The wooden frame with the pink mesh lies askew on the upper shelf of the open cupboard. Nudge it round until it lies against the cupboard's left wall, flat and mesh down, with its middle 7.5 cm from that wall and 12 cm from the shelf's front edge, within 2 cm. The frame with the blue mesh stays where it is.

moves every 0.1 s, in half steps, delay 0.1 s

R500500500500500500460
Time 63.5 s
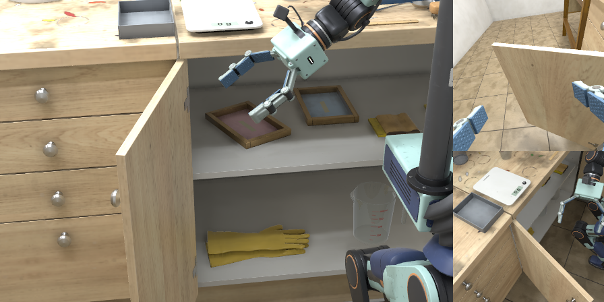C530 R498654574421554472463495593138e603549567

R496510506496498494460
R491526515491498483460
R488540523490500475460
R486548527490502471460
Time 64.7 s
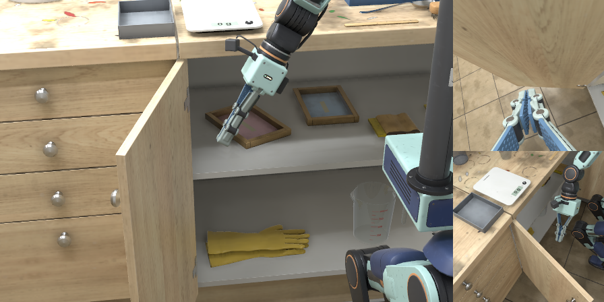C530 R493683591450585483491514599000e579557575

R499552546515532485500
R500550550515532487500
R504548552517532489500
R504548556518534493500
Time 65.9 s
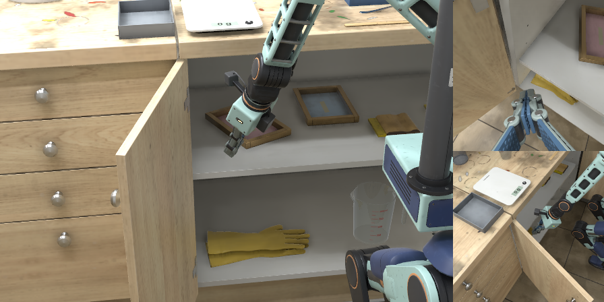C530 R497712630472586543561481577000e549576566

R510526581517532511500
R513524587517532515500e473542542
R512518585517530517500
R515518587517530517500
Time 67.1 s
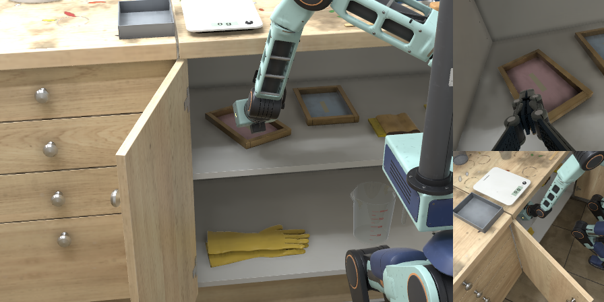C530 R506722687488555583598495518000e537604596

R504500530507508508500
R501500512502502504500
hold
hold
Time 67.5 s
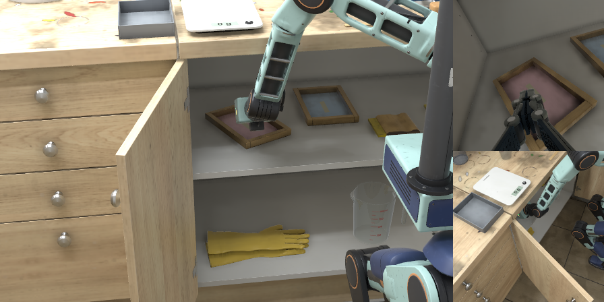C530 R507722693489551585599500512000e539608602

hold
hold
R500516498498500500500
R502532498496500498500e503518520
R504544496494500498500e508524531
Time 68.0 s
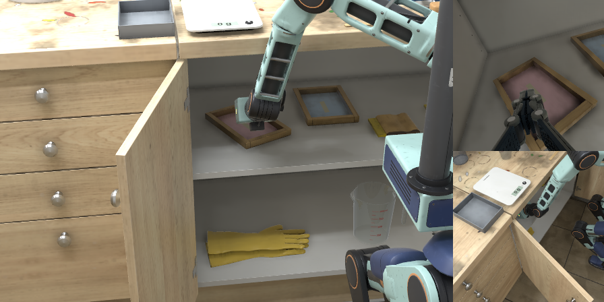C530 R507723693489552585599500513000e539608603

R506544496494500498500e506524526
R503536492
R499526488496498500500
R489512485496498500500
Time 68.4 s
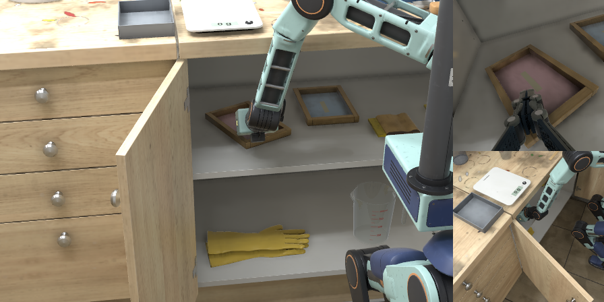C530 R507732691490555583599500513000e539614608

R479502484496496500500
R468500480494490498500
R462500477492486499500
R454500469488482497500
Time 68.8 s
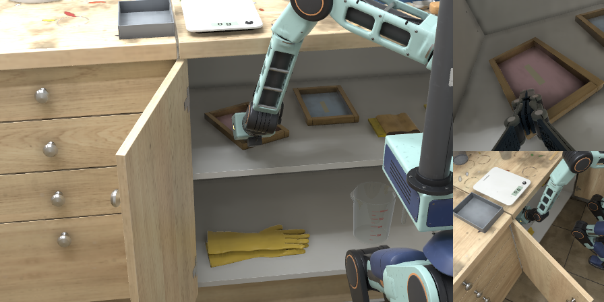C530 R503733688487558581599500517000e539613607

R449500466488480497500
R451498464488480497500
R451500458486478497500e501480488
R452498451486478495500e501480486
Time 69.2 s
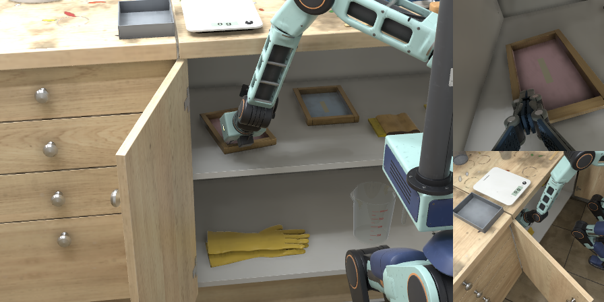C530 R493733681477565573595500530000e540610606

R458500451488480495500e501482488
R460498449488480495500
R464502447487478493500
R468502452490482495500
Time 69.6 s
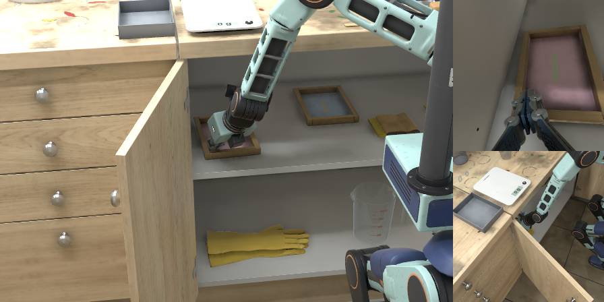C530 R484732671469572562589500545000e540606603

R477502462492486495500
R484502467494488496500
R486502473496490496500
R487500483496492498500
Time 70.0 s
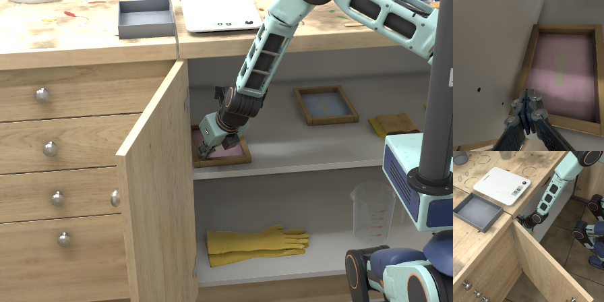C530 R478733662465577553583500555000e540603601

R487500489496494498500
hold
hold
R497484488502498502500
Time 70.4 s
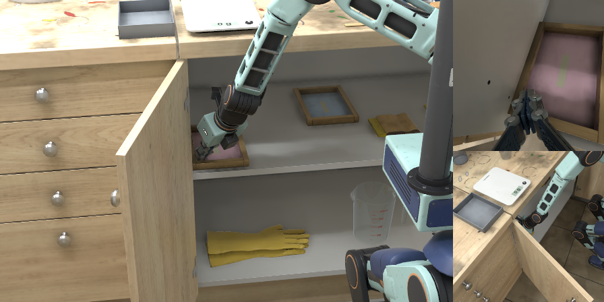C530 R477733660465579550582499558000e539603599

R505466482504498504540
R525446480506500506540
R542442473506500506540
R551442462506500506540
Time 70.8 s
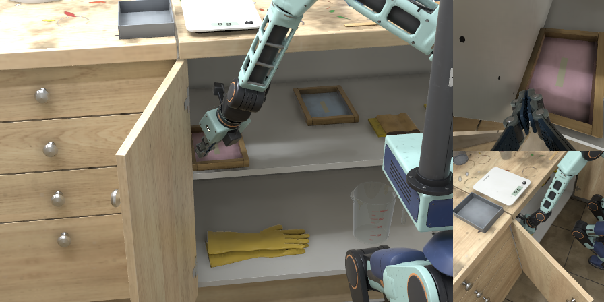C530 R479726656463577552581500558005e543596600

R559450457506500506540e547444507
R565456455508500505540e547452509
R569460451508500505540e547458515
R565468451506500506540e537466507
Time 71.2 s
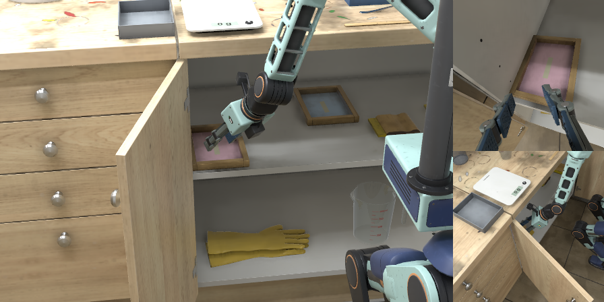C530 R492715647459572556581500559059e553584601

R559474457506500506540e529476506
R547480464506502504540e525486510
R536486475504502502536e517492509
R519494487e506494502
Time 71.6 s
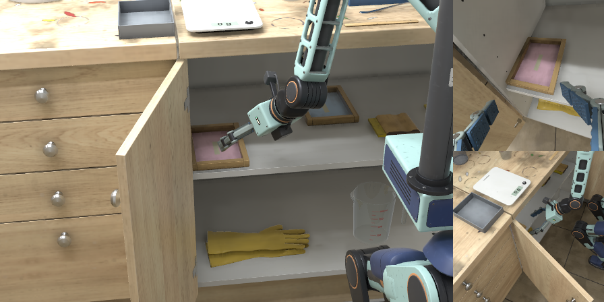C530 R504709637456567560581500559116e560578603

hold
hold
hold
hold
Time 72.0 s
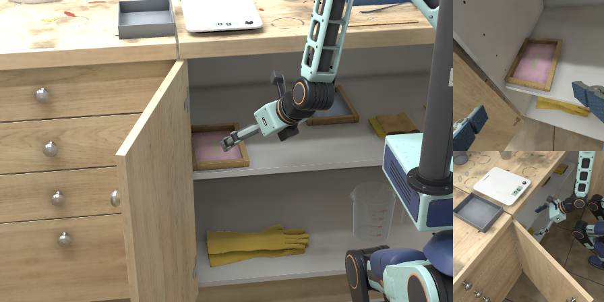C530 R507708636456567560581500559138e561578603

hold
hold
hold
hold
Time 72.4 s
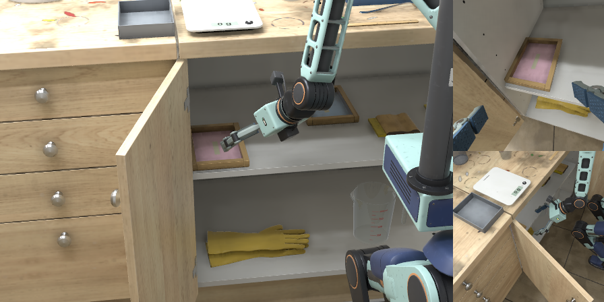C530 R507708636457567560581500559138e561578603

hold
hold
hold
hold
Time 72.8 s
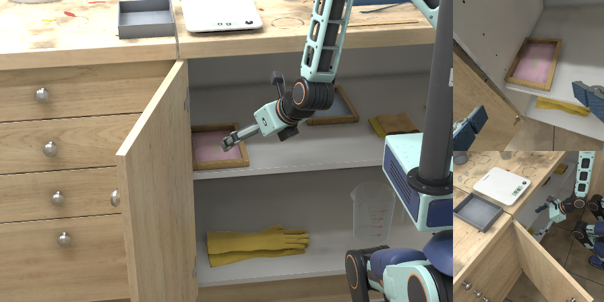C530 R507708636457567560581500559138e561578603

done
